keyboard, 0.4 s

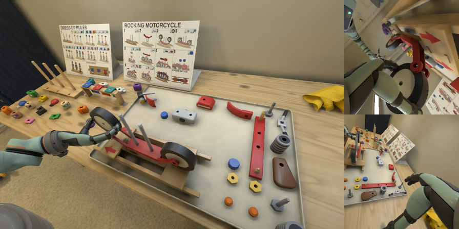R 416 168 110, -32 94 -13, -37 0 93, 81, tips 13 -22 96, 18 101 97, 4 102 98. L -251 314 284, 47 8 88, -88 -1 48, 81, tips 13 13 101, 18 -95 100, 4 -95 103. Base. Head 25 31. Camera 453, -10 73 68, 99 13 0

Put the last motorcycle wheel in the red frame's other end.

L> f3 x1
